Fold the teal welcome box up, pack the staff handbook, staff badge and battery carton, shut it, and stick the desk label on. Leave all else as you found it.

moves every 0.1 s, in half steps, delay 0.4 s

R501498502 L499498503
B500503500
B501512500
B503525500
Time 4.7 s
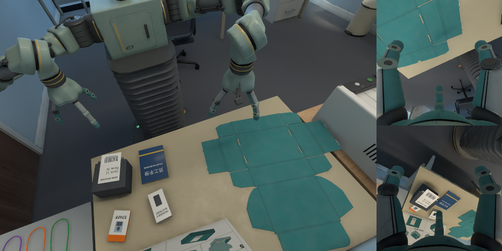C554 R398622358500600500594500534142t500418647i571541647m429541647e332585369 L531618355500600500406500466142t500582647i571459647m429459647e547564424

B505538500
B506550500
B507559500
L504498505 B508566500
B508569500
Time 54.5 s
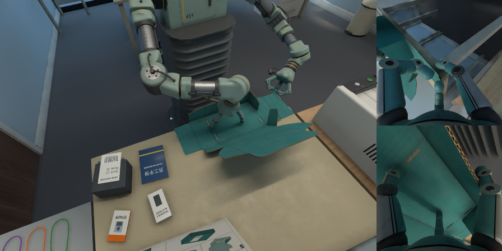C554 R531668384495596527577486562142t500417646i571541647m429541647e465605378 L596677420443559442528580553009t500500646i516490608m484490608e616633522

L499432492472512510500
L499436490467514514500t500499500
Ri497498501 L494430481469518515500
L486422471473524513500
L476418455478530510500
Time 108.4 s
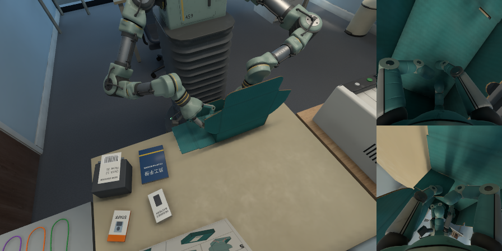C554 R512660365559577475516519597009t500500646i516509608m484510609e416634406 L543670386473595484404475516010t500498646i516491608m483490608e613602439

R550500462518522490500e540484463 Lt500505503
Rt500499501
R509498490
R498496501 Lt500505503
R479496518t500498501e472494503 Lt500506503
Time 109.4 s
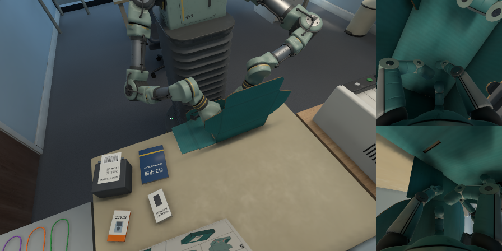C554 R530660361564573476561471573010t500501646i516509608m484510609e433641406 L544670386473595484404475516009t500500646i516491608m483490608e613602439

R407436542568508519500t500500499
R392454550574514523500
R385474560574518530500
R386490569573522534500 L501516504
R398510579568524538500
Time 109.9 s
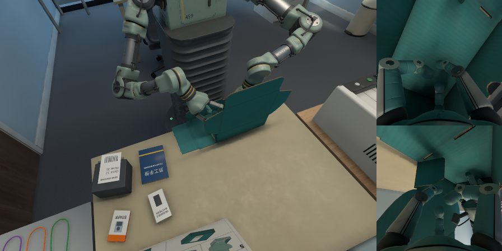C554 R517651368562576483562465570009t500499647i516509608m484510609e422635404 L544670386473595484404475516009t500500646i516491608m483490608e613602439

R416532582562526538500
R447568569544518529500 Lt500507503
R481592544
R506578498511504509500
R522544454
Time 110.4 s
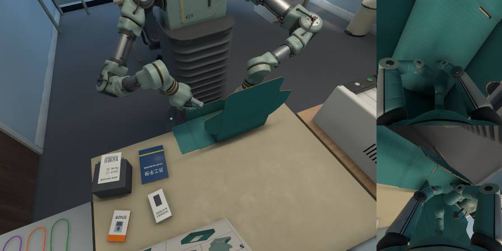C554 R495646381547587515578451540009t500500646i516509608m484510609e411624399 L544670386473595484404475516010t500499647i516491608m483490608e613602439

R539512428
R556496424500500500500 Lt500507504
R575494441
R588492460503500501500t500501501
R595494487505498502500
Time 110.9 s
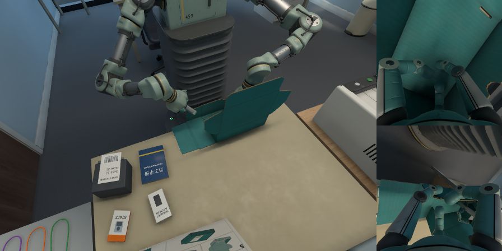C554 R490660387537588529586456524009t500500646i516509608m484510609e409627403 L544670386473595484404475516009t500500646i516491608m483490608e613602439

R596496509508498504500
R591498537510498503500
R579500558510498505500t500501499e574522500 Lt500507505
R558502577510498503500
R538504586
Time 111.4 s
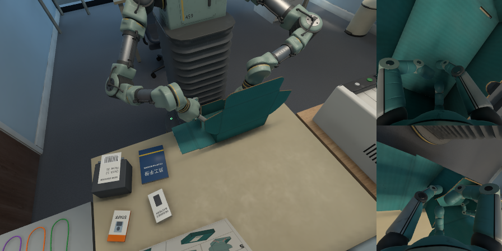C554 R503659376536588531587456524009t500500647i516509608m484510609e424625393 L544670386473595484404475516009t500500646i516491608m483490608e613602439

R519504568t500501499
R508500542
hold
R499498503
R494496477 Lt500508504
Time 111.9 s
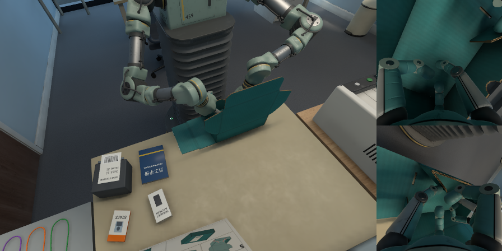C554 R518660387533587537587457522009t500500647i516509608m484510609e437629393 L544670386473595484404475516009t500500647i516491608m483490608e613602439

R489490449
R481468432
R470446436499502498500
R438434462491514486500
R403436489483528474500t500499500 Lt500508503
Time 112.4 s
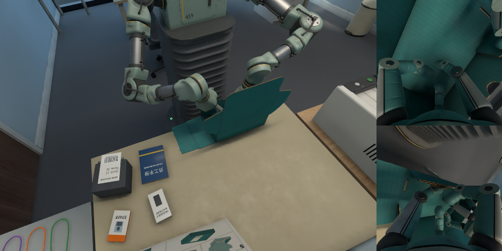C554 R519660391533587537587457522009t500500646i516509608m484510609e438631395 L544670386473595484404475516009t500500647i516491608m483490608e613602439

R370460504482540466500e344546600
R353482510487546462500 Lt500507503
R348504506494550464500 Lt500506503
R350520505501550466500
R355534507504550469500
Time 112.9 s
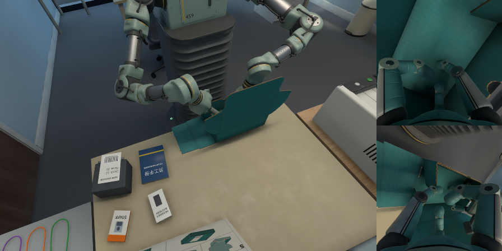C554 R513652381537586535587454520010t500501646i516509608m484510609e430626392 L544670386473595484404475516009t500500647i516491608m483490608e613602439

R364552510505548471500
R379576512504544473500e453542677 Lt500506504
R399600513502538474500e486546663
R436622511499528479500e518550627
R474628505498516482500e537546584
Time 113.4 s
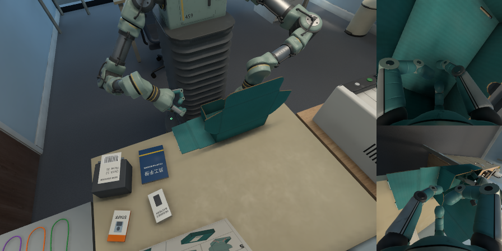C554 R483651381567574511575433495009t500500646i516509608m484510609e400635422 L544671386473595484404475516009t500500646i516491608m483490608e613602439

R509600490e546538531
R531562474e545528489
R543526464e538520464 Lt500506504
R545508459500500500500
R534500469
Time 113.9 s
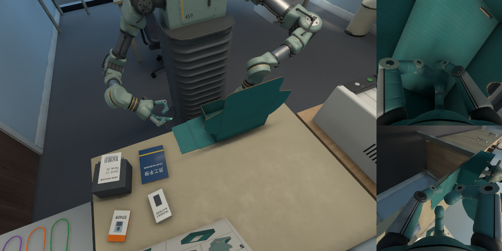C554 R466670383579561495558422478009t500500646i516509608m484510609e396644451 L544671386473595484404475516009t500500646i516491608m483490608e613603439

hold
hold
hold
hold
hold
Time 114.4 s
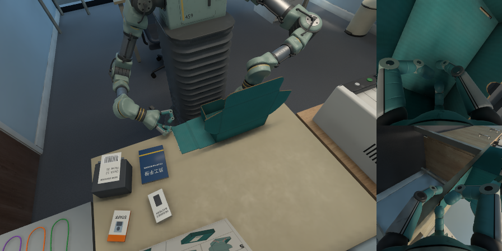C554 R472678376581558494556420478009t500500646i516509608m484510609e404648447 L544670386473595484404475516009t500500646i516491608m483490608e613602439

hold
R502500499
hold
hold
R500498500
R500498500
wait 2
R505476502
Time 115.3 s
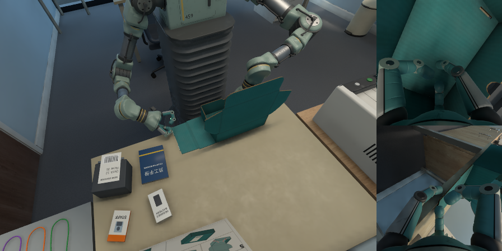C554 R473678375581559494556420478009t500500646i516509608m484510609e405648446 L544670386473595484404475516009t500500646i516491608m483490608e613602439

R510454503499498496500
R511434501494496489500
R508428499490492482500
R507430496485488474500t500501500
R506432494483484468500 Lt500506504
R514428491485480469500
R528420490488476472500
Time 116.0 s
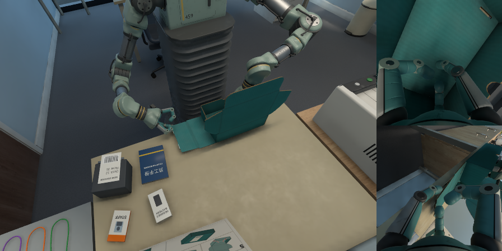C554 R474671375582556494554419479010t500499647i516509608m484510609e404648445 L544670386473595484404475516009t500500646i516491608m483490608e613602439

R545420484491470480500t500503499
R559428482490464484500
R571452474492458488500t500503499
R578474469492456494500
R580498468494458506500 Lt500507504
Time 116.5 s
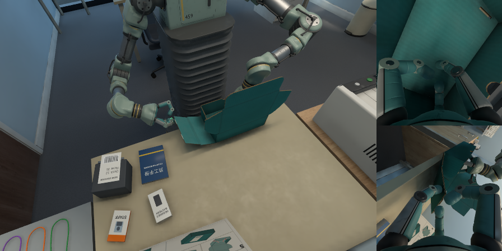C554 R477657374592539500539408493010t500499647i516509608m484510609e404647442 L544670386473595484404475516010t500499646i516491608m483490608e613602439

R574510475492462520500e554464393
R556512483488474534500
R535506492486484545500t500499500
R520502497482492553500
R515504501481496555500 Lt500508504
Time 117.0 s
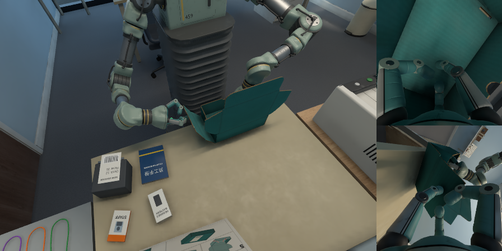C554 R491650369590536523535407508010t500502646i516509608m484510609e410642421 L544670386473595484404475516010t500499646i516491608m483490608e613602439

R518516504482498553500t500499500
R523528507483500548500
R532532512483500544500
R539528516483500542500
R546514518483500544500m499500500
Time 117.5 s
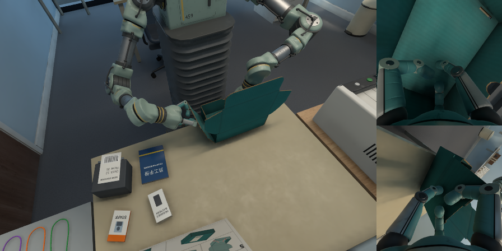C554 R497652368575561528557420521010t500501646i516509608m484510609e414634407 L544670386473595484404475516009t500499647i516491608m483490608e613602439

R548498517481500549500
R543486515480500553500m499500499e563440424
R534482514479500556500e563420417
R525486511481500555500e562406415 Lt500507503
R520490508481500555500i501501500e568398420
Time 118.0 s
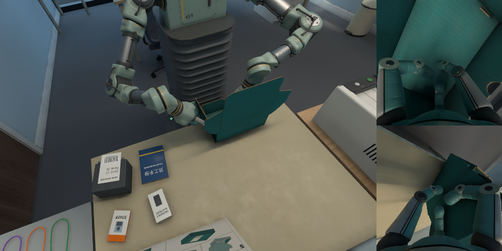C554 R503659370550585519580447529010t500500646i516509608m483509609e419630400 L544670386473595484404475516009t500500647i516491608m483490608e613602439

R517492507480500553500m501501500e579396427
R515496507480500553500m501501501e586400437 Lt500506504
R513508506486500539500e570428457 Lt500506504
R510520505i500503501m501502502e543464479 Lt500506504
R506526504502500499500e501496497
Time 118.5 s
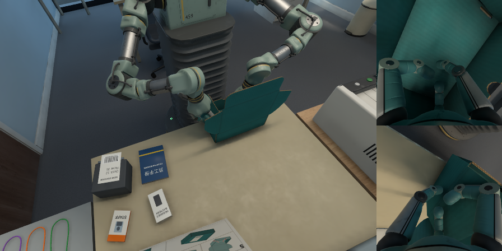C554 R507657372516599506593483534009t500500646i517508608m483508607e430616385 L544671386473595484404475516009t500500646i516491608m483490608e613602439

R501530502509500482500e468516511
R496532501513500470500t500501500i499502501e446532521
R496534501514500466500 Lt500505504
R496528501m499500501
Rt500503499i499499501m499499501
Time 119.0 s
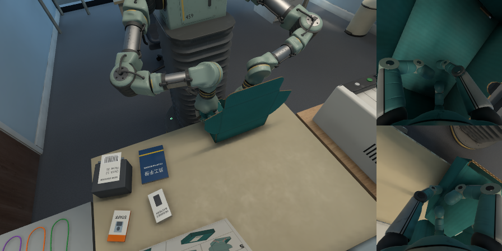C554 R509658372497600499594503534010t500499647i517510608m484510608e441602377 L544671386473595484404475516009t500500646i516491608m483490608e613602439

R499514503504500494500
Rt500504498i499498500m499498501
Rt500505498i499497500 Lt500506503
Rm499497501
Rt500506497 L501508504
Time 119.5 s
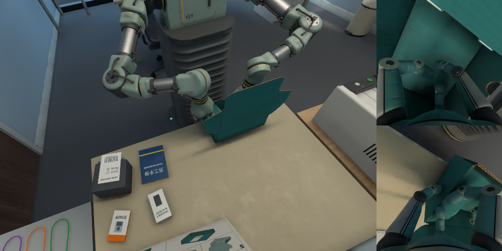C554 R509662372514599505593486534013t500498648i516512608m484512608e432607380 L544670386473595484404475516009t500499647i516491608m483490608e613602439

Ri499496500m499496500 L503494503
Rt500507496 L503480503501500502500
Ri500495499m499495500 L503466503501500504500
Rt500508496 L497440499499500511500t500501500
Rt500509496i499495499 L487412492501502521500t500496498
Rt500510495i499495499 L467396484496502539500
Rm499496501 L447392476487504560500t500496498
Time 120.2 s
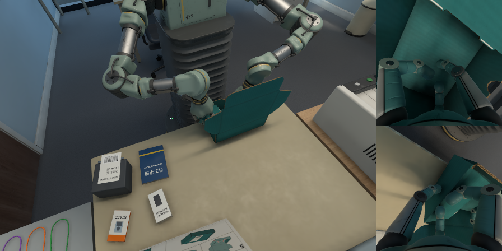C554 R509661372515599505593484534012t500497648i516512609m484511608e431608381 L544670386473595485404475516011t500503649i516491608m483490608e614602439

Rt500511494 L429422471481502568500t500498499
Rt500512494 L412468466478500565500
Rt500512493 L420514470481500551500
Rt500513493 L444544479
Rt500513492m498496500 L469554489
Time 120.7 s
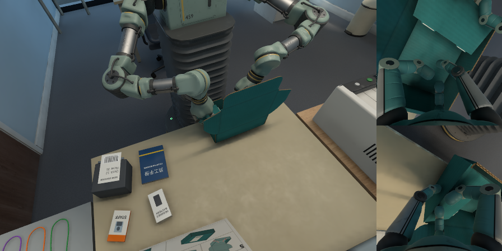C554 R509661372515599505593484534012t500497648i516510608m484510608e431607381 L540655384457589484410460517010t500501647i516491608m483490608e617597441

Rt500514492i500496499 L484558495
R501506504 L482556496
R501488504t500514491 L475552494
R503480503t500515491 L470546491
R503480503i500497500 L474538492
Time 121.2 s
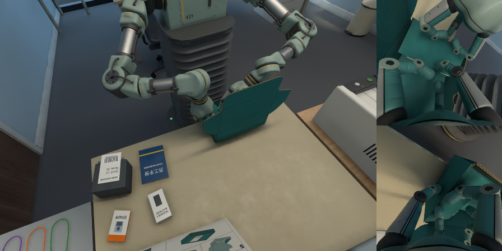C554 R509661372515599505593485534011t500497648i516510608m484510608e431607381 L526654379432569476427436523009t500500647i516491608m483491608e614611445

R504486505i500501501m501499500 L475526494t500502501
R507490508t500507495i500503501m501503500 L478518497t500503501
R510494509m501503500 L475510496t500503502
R513496508t500505497i500502500m501503500 L473504495t500504502
Rt500504497 L470502491
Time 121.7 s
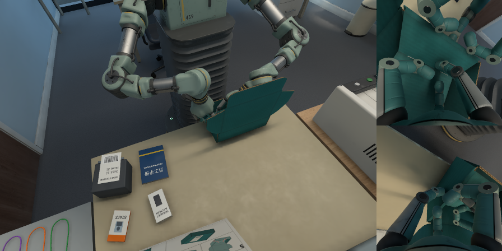C554 R509660372514599506593485534013t500507643i516506607m482506608e432606380 L522664377431568475427435523010t500498646i516491608m483491608e609618445

Rt500503498 L466500488
Rt500502498 L464498487
Rt500503499 L461496486t500512508
R509502508t500504498 L463494490
Lt500518512
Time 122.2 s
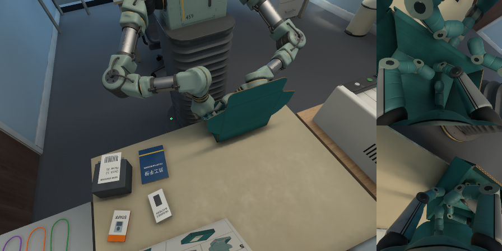C554 R510659372514599505593485533013t500506644i516509608m483509608e432606380 L519666376432568475427436524014t500493642i516491608m483491608e606619443

Lt500520513
Rt500509496 Lt500523514
Lt500525515
Lt500527516
R508512510t500512495 Lt500529516
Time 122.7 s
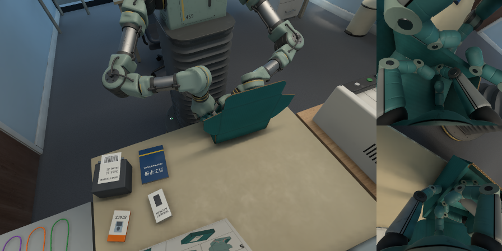C554 R510658372514599505593485533011t500497647i516509608m484510608e432606380 L515666374432569475426436523019t500485637i516491608m483491608e603619440

R505520509t500512494 Lt500531515
R503528508t500513494 L484498501t500532514
R504532505 L491498503t500528510
R504534507t500512494 L491498505t500528510
R504536507 L494500508t500529510
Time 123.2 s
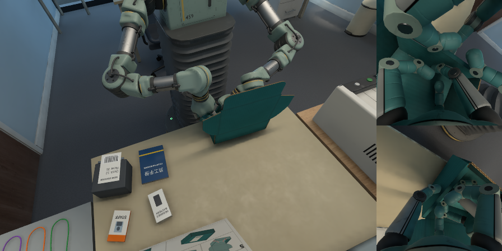C554 R510658372514599505593485533011t500497648i516509608m484510608e432605380 L515666374432569474426436523016t500490641i516491608m483491608e603619440

R504540507 L494498508
L492498507
Ri500498502
Ri500497502m500498500
hold
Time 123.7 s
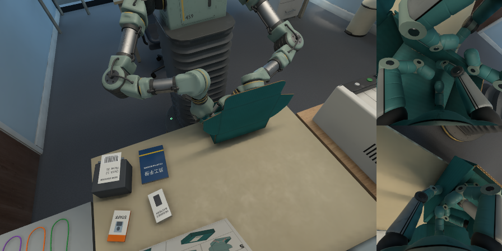C554 R509661372514599506593485533010t500500647i516511607m484510608e431607381 L516667374432569474426437523009t500500647i516491608m483491608e603619440

Ri500496502 Lt500522507
Ri499496502 Lt500521506
Ri499495503m499497501 Lt500520506
R506530506 Lt500519506
R508518506i499494503 L487494498t500517506
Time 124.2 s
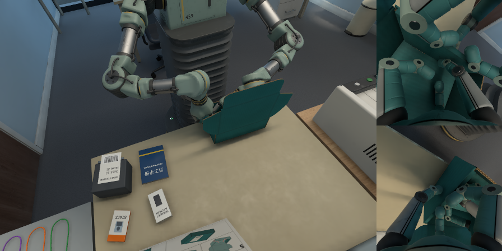C554 R509662372515599506593484533011t500500647i517512606m484511608e431608381 L516667375432569474426436523012t500504649i516491608m483491608e603620441

R508506499i499494503m500497501 L489494493t500516506
R504504486498496501500t500510494i499494503 L484494478501498502500t500515506
R497506467497490499500m500497501 L478494461501492502500t500514505
R490508446497486499500t500512493 L470494443499488503500t500513505
R484508434499482498500m500499500 L464494432499484503500t500512504
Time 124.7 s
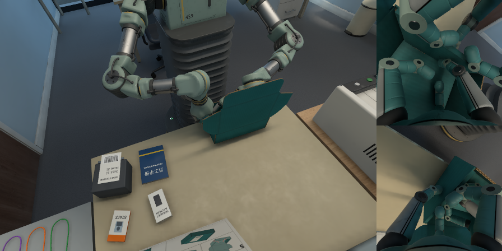C554 R509661372515599506593484533010t500500647i516511607m484510608e431608381 L516667375432569474426436523012t500504649i516491608m483491608e603620441

R480508422499480498500 L460494421499482503500t500511504
R477510415499478498500t500514492i500499500 L460494414500478500500t500510504
R478510410499478498500t500514491m499500499 L460494408500478500500t500509504
R478510410499478498500t500515491 L462494407500478500500t500509504
R479508414499478498500i499500500 L463494409498478501500t500509504
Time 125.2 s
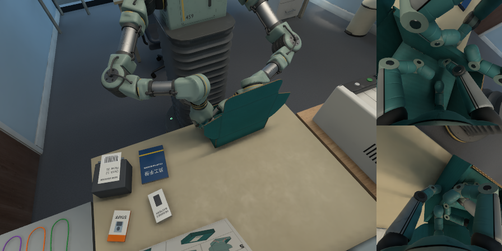C554 R507661364514599506591485538010t500498648i516507610m484508609e432605379 L514667367433569472426436519012t500505649i516491608m483491608e599620438

R481508420499478498500i500501500 L465494415498478501500t500509504
R485508431499480498500 L468494426498480501500t500508504
R489508443500484500500i500501500m500500501 L475494439498484501500t500508504
R492506463 L490492463t500508504
R494504481t500513492i500501500 L504490486
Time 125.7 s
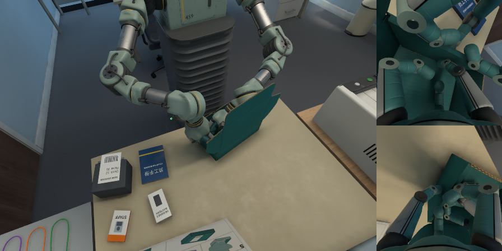C554 R502661346513599508585485551009t500500647i516507609m483509608e434600377 L509667351438569463424436509011t500503648i516491608m483491608e586618429

R494502494t500512492m501500501 L507490502
R493496498i499500500 L510486509t500507503
R491488499 L525466525497508499500
R489478498t500507495m500498501 L546444541494518494500t500503501
R483460493501506497500t500505496m500499500 L564420556489526485500t500501500
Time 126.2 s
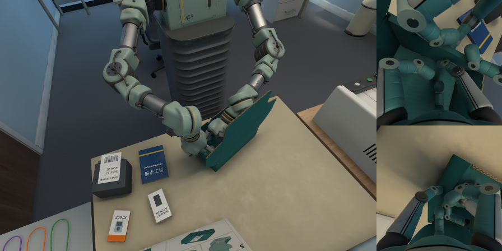C554 R499661335512599509580485559011t500502646i517509608m483510608e439596375 L506667340442569457423436502010t500502648i516491608m483491608e577617424

R475442488500508500500t500493504 L567408566483532474500t500494497
R458424483498492501500t500490507i501500500 L569408572475540464500t500492496
R440416485494472502500t500490507 L569414578471548457500
R429430516492452503500 L571426584462558452500
R426456557491444505500 L570436588459568448500
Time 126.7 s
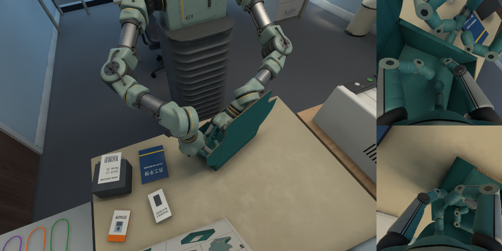C554 R497659333512599509580485558017t500512639i516509608m484509609e437595375 L511661344441569459422438509015t500509651i516491608m483491608e587614427

R429482594491440505500t500499500 L566448587454578446500t500499500
R430496611491440505500 L561458585454582446500
R433504618493440504500 L555470581452586447500
R435506619493440504500 L557480580453588450500
R435508619494440506500 L573488583455592456500
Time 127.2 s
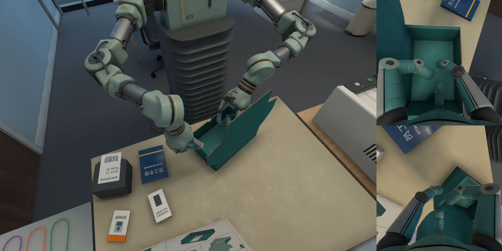C554 R486646333510599508569488572010t500501647i517509608m484509609e427586375 L525645359448576461417466545010t500501647i516491608m483491608e605602432

R437506619492440507500 L594492588457594462500
R437504619492440507500 L612494593459598467500
R439504614493444504500 L620494597460598469500
R454502583495458504500 L622494596460600469500
R474500549 L620494597458600470500
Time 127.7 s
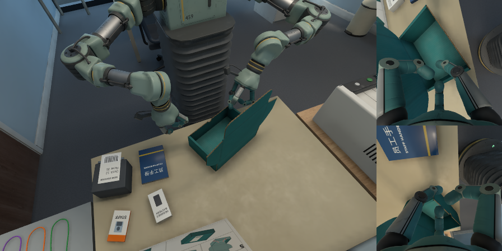C554 R473646355504600504535495594009t500500647i517509608m484509609e407584383 L536639375454581464453513587009t500500647i516491608m483491608e618594440

L621494594460600469500
L621494594461600471500
L621494594460602469500
L613494590461596471500
R499498503 L581496570471572478500
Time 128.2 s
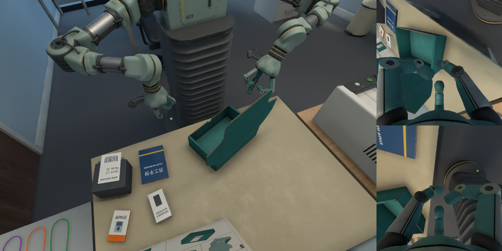C554 R462647373500600499502501600009t500500647i517509608m484509609e394582391 L559639393451583472520542589009t500500647i516491608m483491608e634591463

L545496540
hold
L503498503
hold
hold
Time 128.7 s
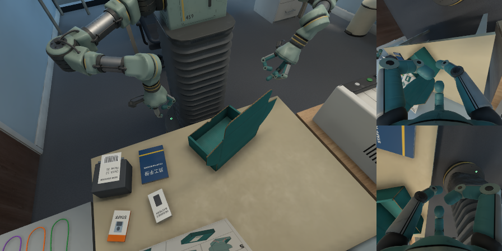C554 R462647374499600500501500600009t500500647i517509608m484509609e394582391 L581638411453586481574551545009t500500647i516491608m483491608e641588485

hold
hold
R499496504 L499498503
hold
hold
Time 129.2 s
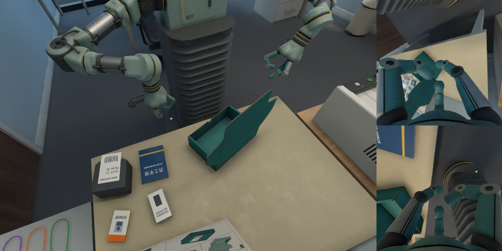C554 R462648374499600500501500600009t500500647i517509608m484509609e394582391 L583638412453587483578550538009t500500647i516491608m483491608e642587486

hold
Rt500499500
Rt500488505i503502511m497502511
Rt500461509i517510531m482510531
Rt500443505i540523537m460523537
Rt500440496i547528524m452528524
Rt500459493i533519508m467519508
Rt500476493i518511499m482511499 L499498503
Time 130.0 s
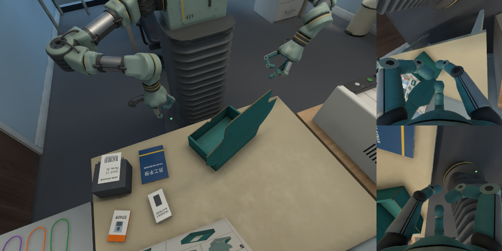C554 R462647374499600500501500600017t500492650i518510616m482510616e394582391 L583638413453587483578550538009t500500647i516491608m483491608e642587486

R499498503m493504498
hold
hold
Rt500499500 B502494505
B505483514
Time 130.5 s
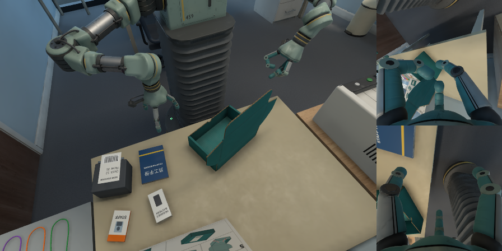C554 R462647374499600500501500600142t500421648i569540647m431540647e394582391 L583638413453587483578550538009t500500647i516491608m483491608e642587486

B508469525
B512457534
B515446541
B518438547
B519434551
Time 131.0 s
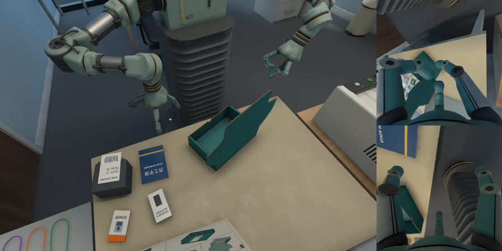C554 R462647373499600499499501600142t500418647i571541647m429541646e393582388 L583638413453586482577550539009t500500647i516491608m483491608e640587487

B520433553
B520435552
B519438548
B516445543
B513454536
